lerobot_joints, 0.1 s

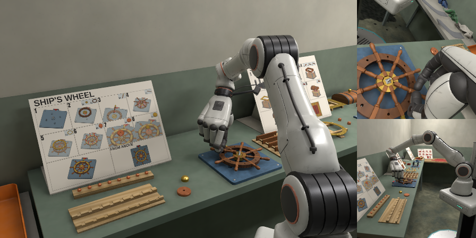R joints 58 46 68 -23 121 167, 394 -439 36, 0 0 -100, -1 100 0, 0, tips 24 54 154, 26 78 156, 10 64 89, -15 61 79, -31 59 72. Torso joints 508. Base. Camera 81 583 603, 39 -84 -38, -91 -42 -1
{"j1.pos": 58.0, "j2.pos": 46.4, "j3.pos": 68.3, "j4.pos": -23.1, "j5.pos": 120.7, "j6.pos": 167.1, "grip.pos": 0, "thumb_x.pos": 24.1, "thumb_y.pos": 54.4, "thumb_z.pos": 154.1, "index_x.pos": 26.1, "index_y.pos": 78.1, "index_z.pos": 156.5, "middle_x.pos": 9.5, "middle_y.pos": 63.7, "middle_z.pos": 88.7, "ring_x.pos": -14.7, "ring_y.pos": 61.2, "ring_z.pos": 79.2, "little_x.pos": -31.2, "little_y.pos": 59.5, "little_z.pos": 71.9, "t1.pos": 508.2, "forward.pos": 0.0, "left.pos": 0.0, "turn_left.pos": 0.0}

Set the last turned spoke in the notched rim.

{"j1.pos": 57.9, "j2.pos": 46.1, "j3.pos": 69.0, "j4.pos": -22.6, "j5.pos": 119.9, "j6.pos": 167.4, "grip.pos": 0, "thumb_x.pos": 25.0, "thumb_y.pos": 59.9, "thumb_z.pos": 151.4, "index_x.pos": 26.9, "index_y.pos": 73.2, "index_z.pos": 153.8, "middle_x.pos": 9.5, "middle_y.pos": 64.0, "middle_z.pos": 89.5, "ring_x.pos": -15.0, "ring_y.pos": 61.7, "ring_z.pos": 78.9, "little_x.pos": -30.1, "little_y.pos": 58.7, "little_z.pos": 72.7, "t1.pos": 508.2, "forward.pos": 0.0, "left.pos": 0.0, "turn_left.pos": 0.0}
